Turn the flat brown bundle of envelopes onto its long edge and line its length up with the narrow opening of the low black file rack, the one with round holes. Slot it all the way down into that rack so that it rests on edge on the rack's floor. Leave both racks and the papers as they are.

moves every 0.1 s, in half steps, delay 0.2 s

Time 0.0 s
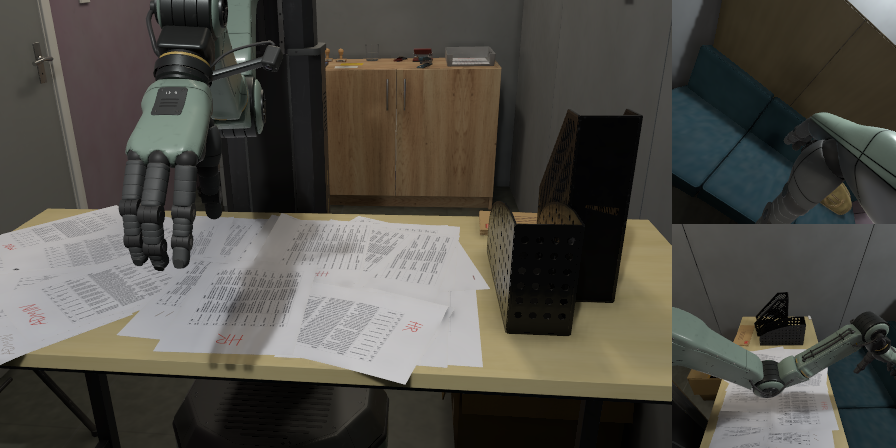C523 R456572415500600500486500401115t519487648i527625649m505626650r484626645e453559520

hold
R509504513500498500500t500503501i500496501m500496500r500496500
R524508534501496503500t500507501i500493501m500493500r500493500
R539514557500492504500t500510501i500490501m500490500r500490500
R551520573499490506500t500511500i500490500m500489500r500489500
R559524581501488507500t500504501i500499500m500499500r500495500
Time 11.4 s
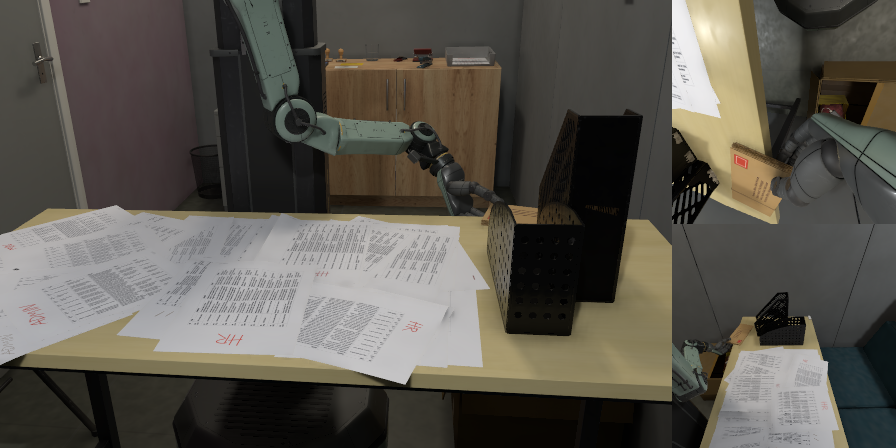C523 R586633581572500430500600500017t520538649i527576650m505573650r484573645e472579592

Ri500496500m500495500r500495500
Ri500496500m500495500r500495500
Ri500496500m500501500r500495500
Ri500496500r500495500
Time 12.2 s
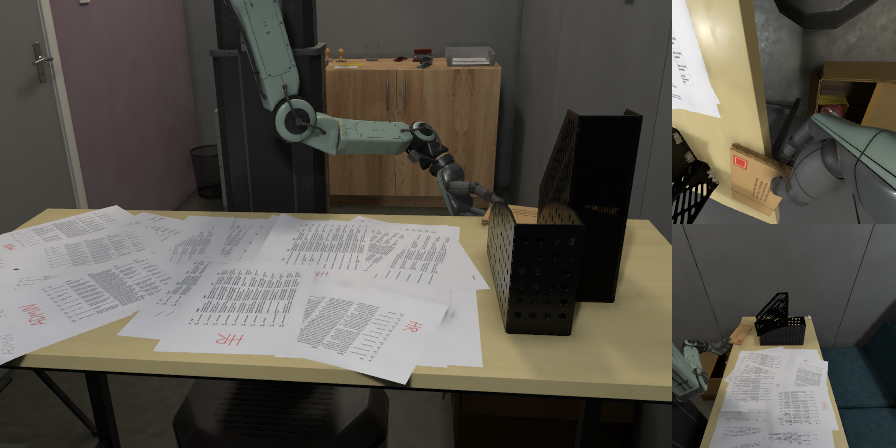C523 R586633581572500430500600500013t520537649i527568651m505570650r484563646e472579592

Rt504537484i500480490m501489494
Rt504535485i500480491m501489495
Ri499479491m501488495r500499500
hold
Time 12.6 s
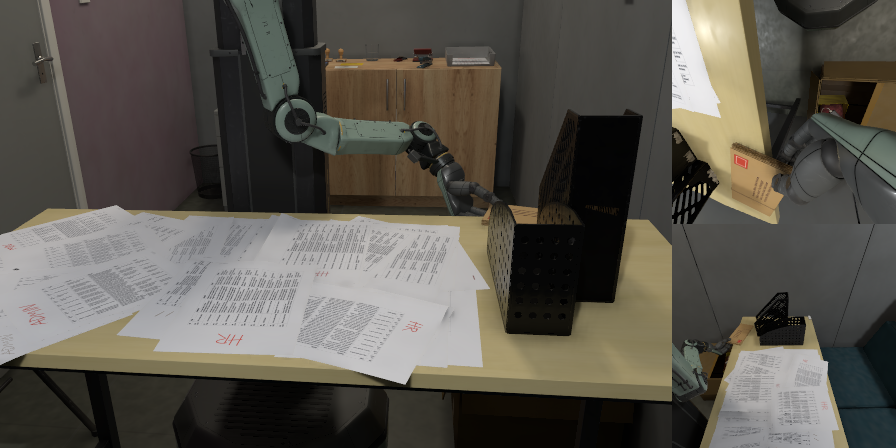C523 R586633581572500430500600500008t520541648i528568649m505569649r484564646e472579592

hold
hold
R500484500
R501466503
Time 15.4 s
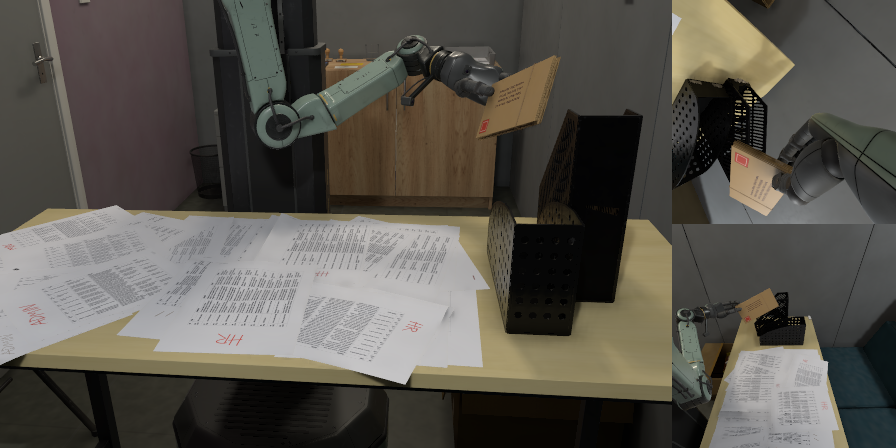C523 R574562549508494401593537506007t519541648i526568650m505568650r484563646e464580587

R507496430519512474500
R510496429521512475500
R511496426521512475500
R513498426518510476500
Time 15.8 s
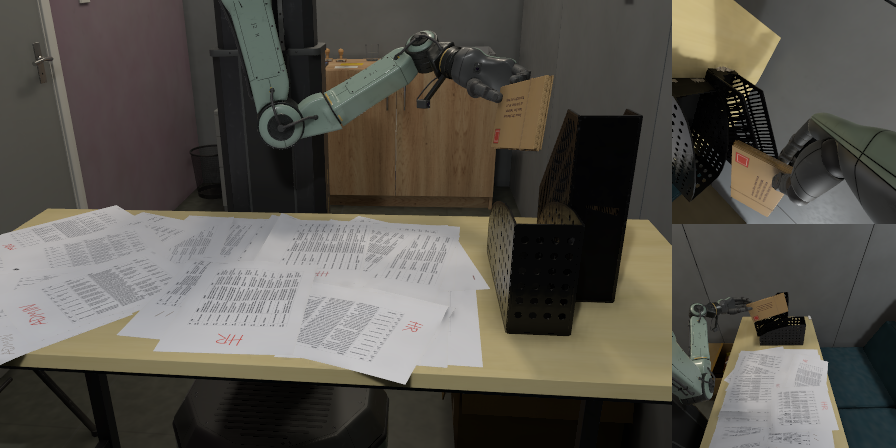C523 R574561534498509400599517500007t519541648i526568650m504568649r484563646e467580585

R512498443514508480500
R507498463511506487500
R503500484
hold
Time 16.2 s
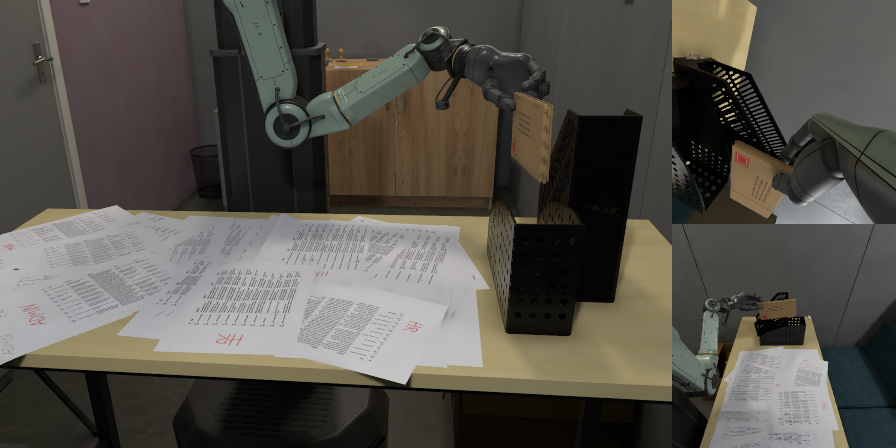C523 R577562520493523403600501493007t519541648i526568650m504568649r484563646e472579583

hold
hold
R498514499505496503500
R498532499510496507500
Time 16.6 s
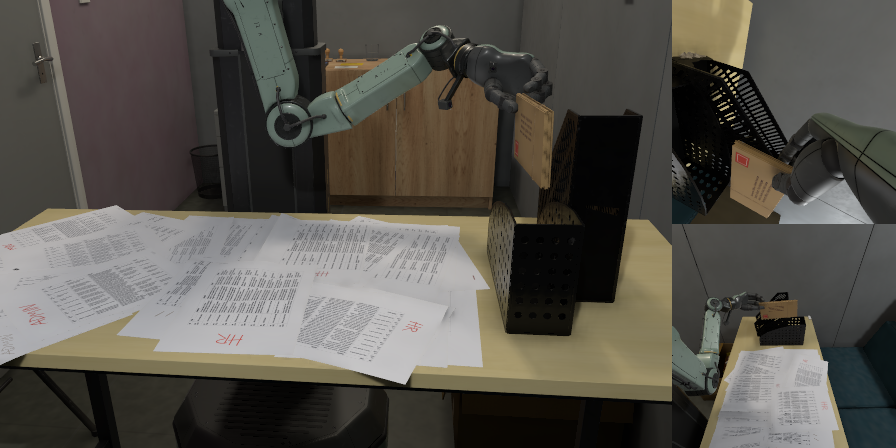C523 R577562519493525403600500492007t519541648i526568650m504568649r484563646e473579582

R499558497508498506500
R498580499
R499592502
R499590502t502534485m502488494
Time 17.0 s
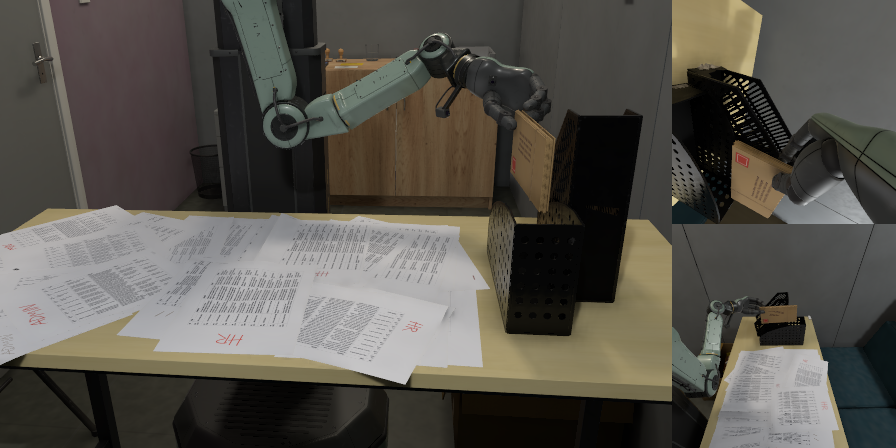C523 R577572518493530405600504494007t519541648i526568650m504568649r484563646e472579582

R498584504500500500500
R495576506500502500500
R494566508500506500500
R494558508500508500500
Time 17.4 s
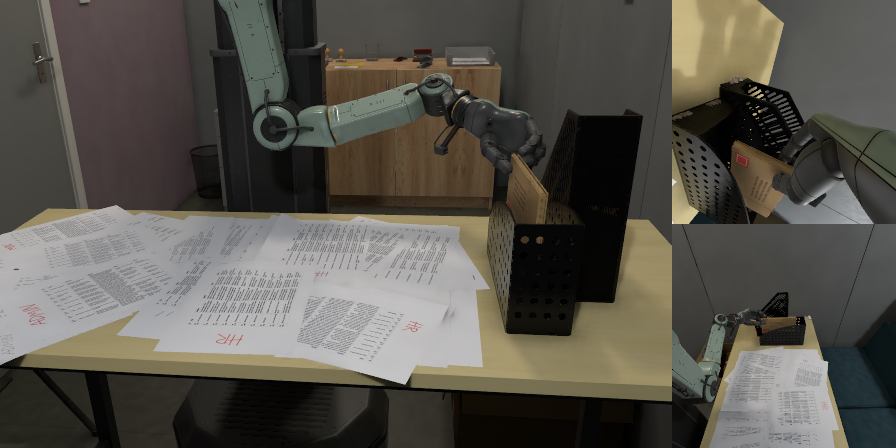C523 R577591519493530405600504494007t519541648i526568650m505568650r484563646e466580582

R499550506
R504546506
R505540504
R505534503
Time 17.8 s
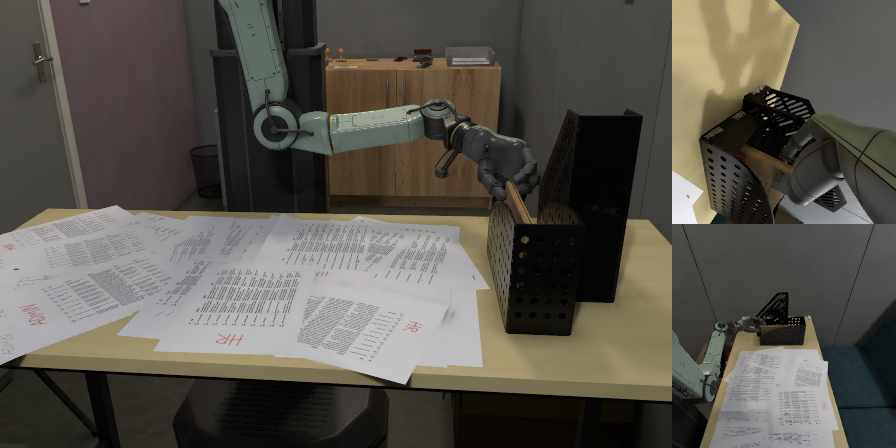C523 R576604521489530405599504489007t519541648i526568650m505568650r484563646e466580583

R504524500
R504516500
R502508501
hold
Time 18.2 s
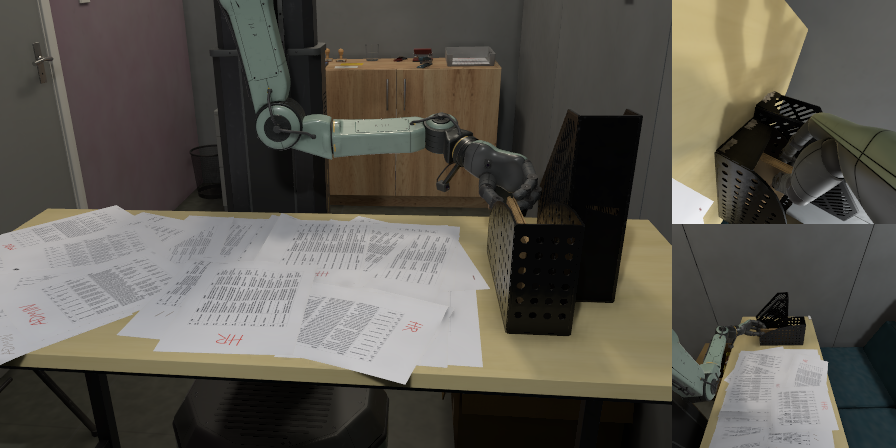C523 R577610521489529405599504490007t518541648i526568650m505568650r484563646e468580583

hold
hold
R500500500500500500500
R500500500t503533486i501480492m501486493
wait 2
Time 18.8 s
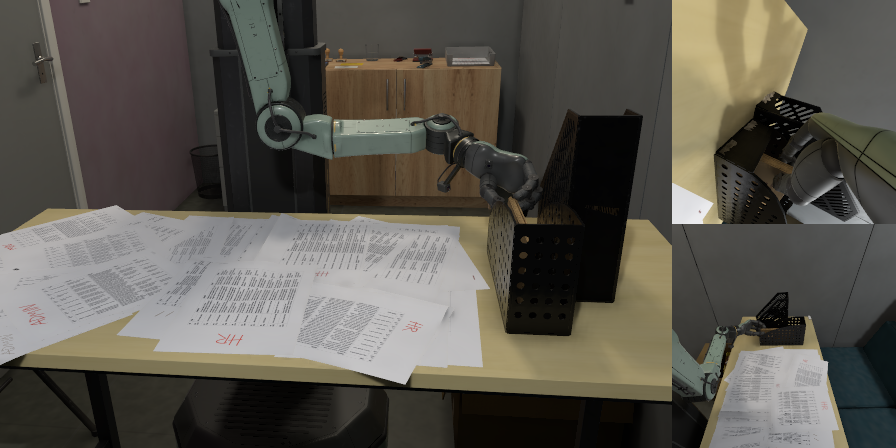C523 R577610521489530405599503490007t518541648i526568650m505568650r484563646e468580583

R500500500
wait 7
Rt502527490i498485494m501489495
Rt501511497i499494498m501496498
Rt500499500i500501500m500501500
Rr500501500
Rr500502500
Rt500500499i500501500m500501500
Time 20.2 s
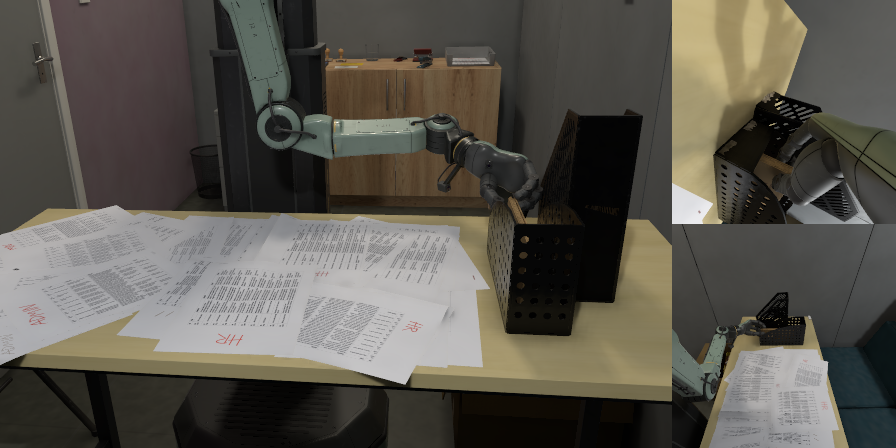C523 R577610521489530405599504490010t519540648i529569650m505569650r484563646e468580583

Rt500498500i500502500m500503500r500503500
Rt500497500i500504500m500504500r500504500
Rt500497500m500504500
Rt500499500i500502500
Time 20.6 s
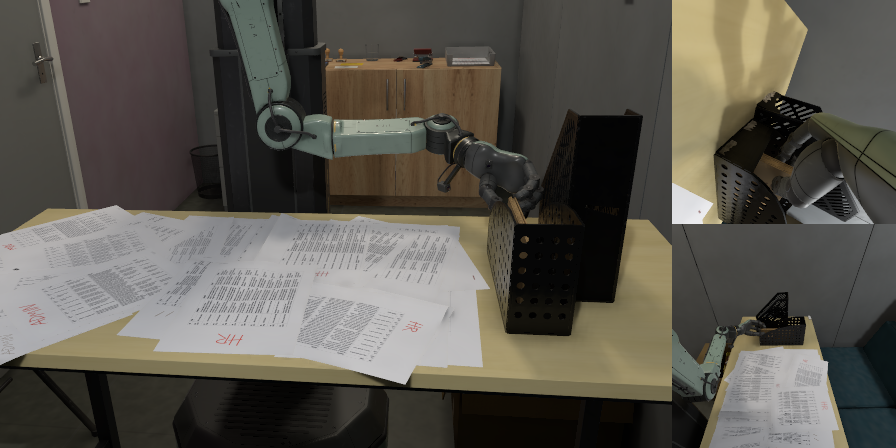C523 R577610521489530405599504490014t518538648i529571650m504571650r484566646e468580583

Rt500501500
R500496509m500501499
R499490520
R501478529502502501500m500499500
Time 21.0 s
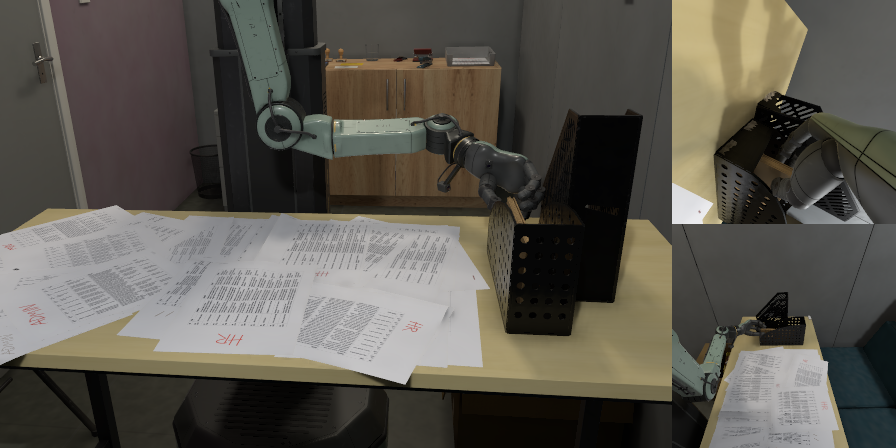C523 R577610522489530405599504490018t518537648i529573650m504575650r484568646e468580583

R502466537i500501500m500500501r500501500
R505452545500500500500r500503500
R507438550t501499500i499503500m500502500r500507500
R507428554r500508500
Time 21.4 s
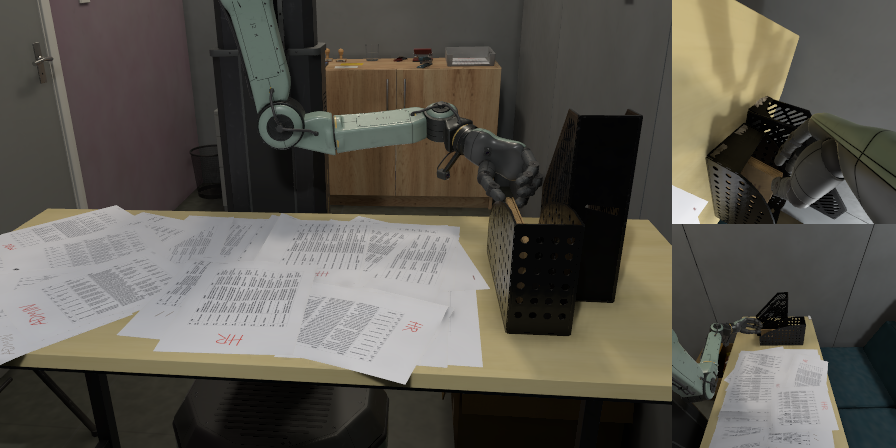C523 R578604528489530405599504489018t518537648i529574650m504575650r484569646e468580584

R507426554i499502500m501501500
R506440543t500497501i499503500m501503500r500505500
R504458529
R501478512m500503500
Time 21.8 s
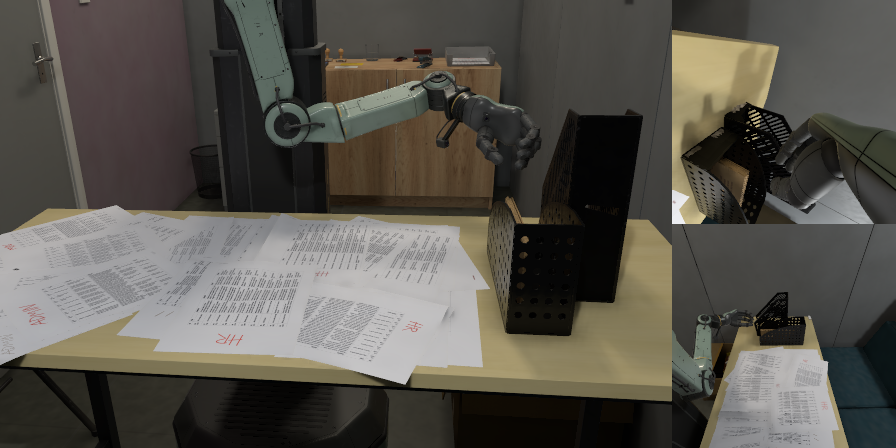C523 R579589540489530405599504490021t519536648i528577650m505576650r484577646e470580586

R501492503r500501500
hold
hold
hold
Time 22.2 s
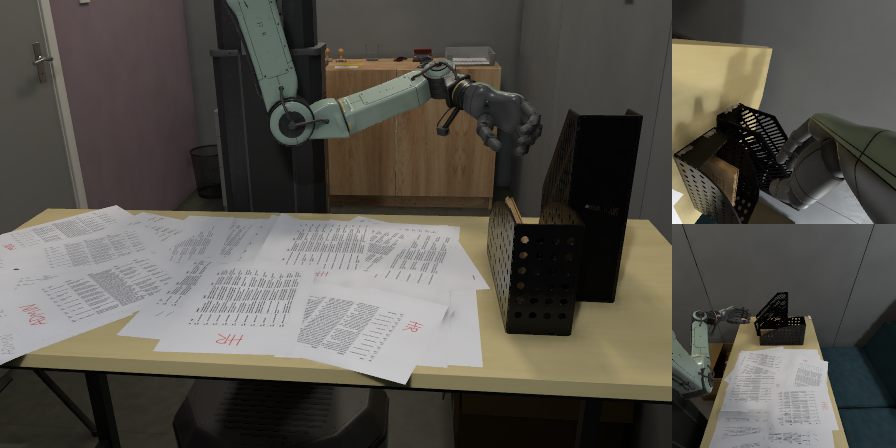C523 R580585543489530405599504490026t519533649i527579650m505579650r484579646e472579587

hold
hold
hold
hold
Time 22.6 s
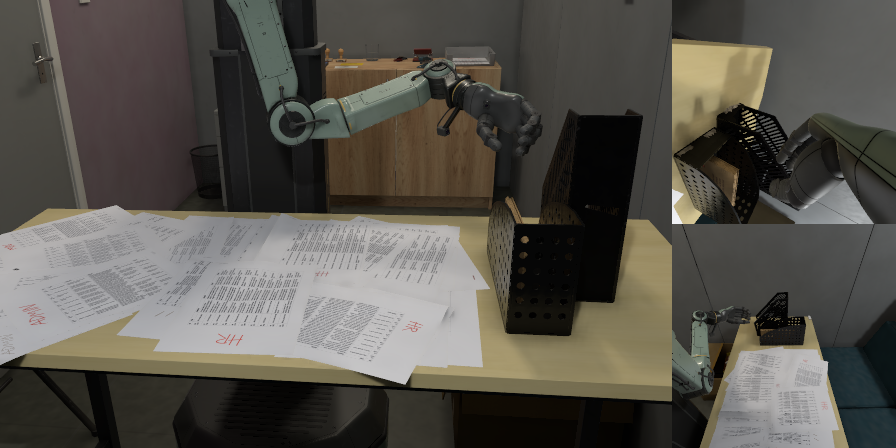C523 R580585543489530405599504489026t519533649i527579650m505579650r484580646e473579587

hold
hold
hold
hold
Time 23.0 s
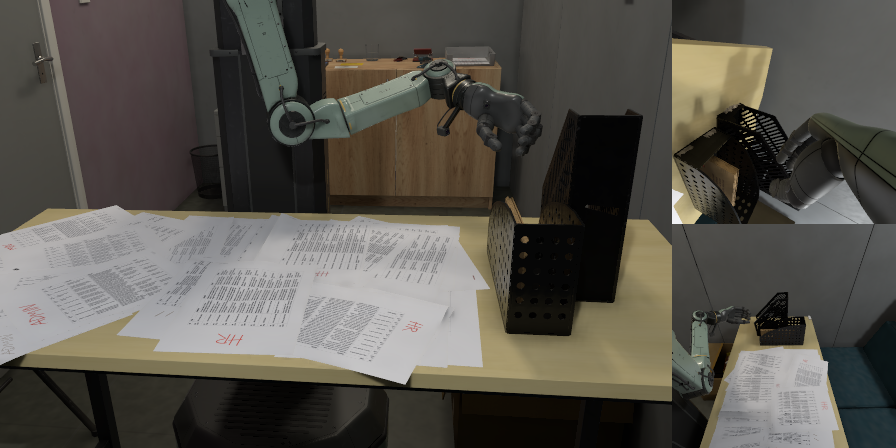C523 R580585543489530405599504489026t519533649i527579650m505579650r484580646e473579587

done
